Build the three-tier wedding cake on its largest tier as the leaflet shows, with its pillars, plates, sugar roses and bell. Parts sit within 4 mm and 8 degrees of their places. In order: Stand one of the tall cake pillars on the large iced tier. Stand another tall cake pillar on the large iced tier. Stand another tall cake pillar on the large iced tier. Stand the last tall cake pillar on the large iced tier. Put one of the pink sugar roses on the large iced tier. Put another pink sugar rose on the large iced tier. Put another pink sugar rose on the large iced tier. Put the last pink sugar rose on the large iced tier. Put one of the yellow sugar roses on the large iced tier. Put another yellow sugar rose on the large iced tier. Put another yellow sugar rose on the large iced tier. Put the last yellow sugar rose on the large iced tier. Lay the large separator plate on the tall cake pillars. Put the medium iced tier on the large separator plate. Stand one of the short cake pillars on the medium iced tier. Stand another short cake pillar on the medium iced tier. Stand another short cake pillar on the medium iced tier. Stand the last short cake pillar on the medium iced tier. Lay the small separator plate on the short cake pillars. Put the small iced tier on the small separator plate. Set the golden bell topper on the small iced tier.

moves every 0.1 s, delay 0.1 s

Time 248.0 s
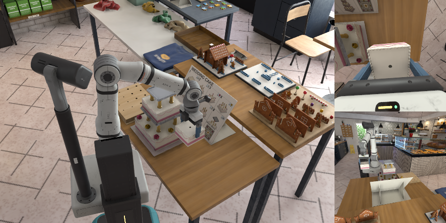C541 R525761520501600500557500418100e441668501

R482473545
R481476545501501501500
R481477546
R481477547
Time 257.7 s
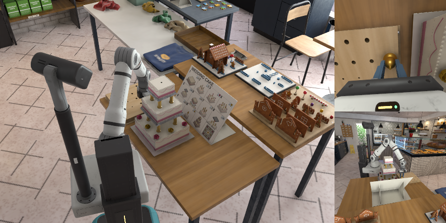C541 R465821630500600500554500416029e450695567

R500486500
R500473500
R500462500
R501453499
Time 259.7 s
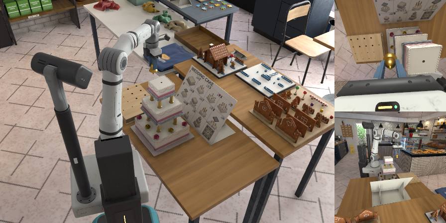C541 R480733607499600501555501416029e444671522

R525471464
R524474465
R522478467
R517486475499501499500
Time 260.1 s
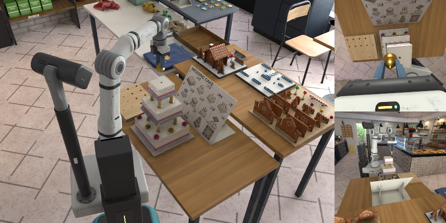C541 R490721592499600501555501416029e442669513

R512496483
R506508492
R502515497
R500513500
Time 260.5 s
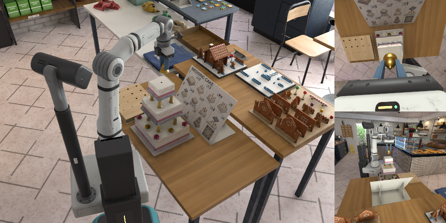C541 R494721585500600500554500416029e441669509

R500506501
R500502500
hold
hold
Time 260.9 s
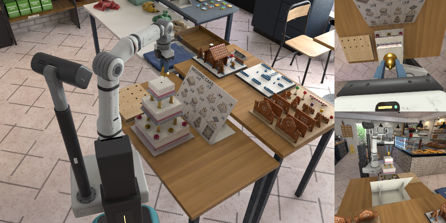C541 R494724585500600500554500416029e441669509

hold
R496504498
R492508495
R491513493
R492516494
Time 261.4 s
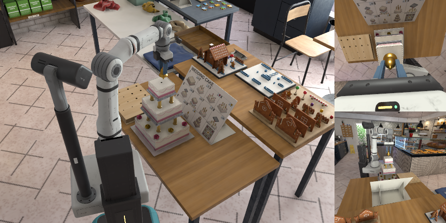C541 R492726584500600500554500416029e440668508

R495519497
R498519499
R500518500
R501515500
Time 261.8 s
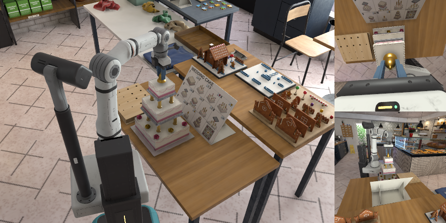C541 R491734583500600500554500416029e439668506

R500508500
hold
hold
R501503499
R501501499
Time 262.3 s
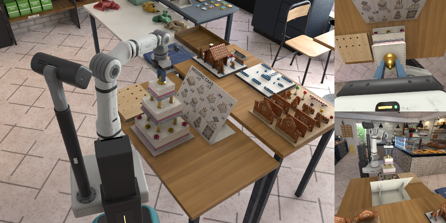C541 R491736583500600500554500416029e439668506

hold
R501501500499499500517
hold
R501501500500500500500
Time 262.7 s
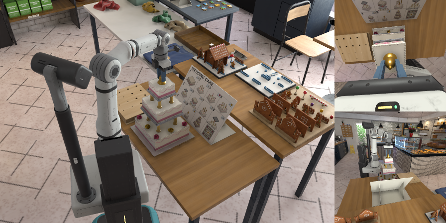C541 R491736583500600500555500416032e439668506

hold
R500498499
R500494500
R500488500
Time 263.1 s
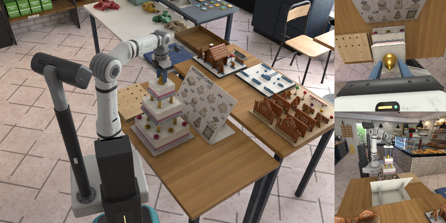C541 R491736583500600500555500416046e439668506

R500478499
R501471497
R503472488
R506479477
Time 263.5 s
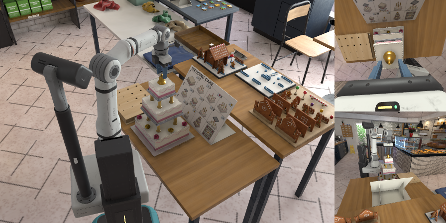C541 R491728582500600500555500416046e438668505

R509485464
R511490457
R511492457
R510493461
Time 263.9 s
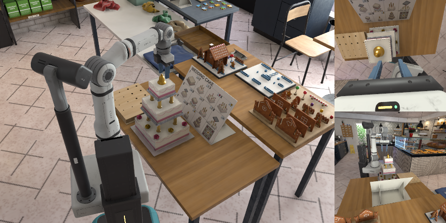C541 R495721569500600501555501416046e433668499

R508495472499500500500
R504497483
R502499493
hold
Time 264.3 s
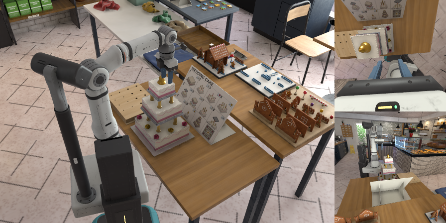C541 R498719557500600501555501416046e429668495

hold
hold
R500500500
hold
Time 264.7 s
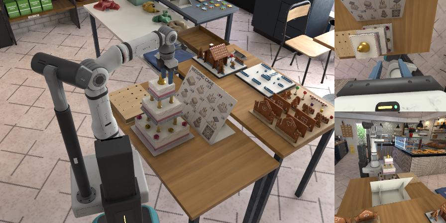C541 R498719556500600500555500416046e428668495

hold
hold
hold
hold
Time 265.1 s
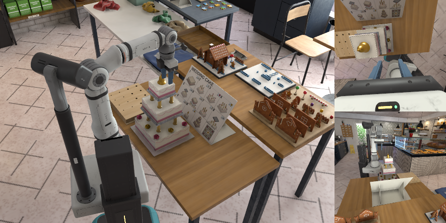C541 R498719556500600500555500416046e428668495

done
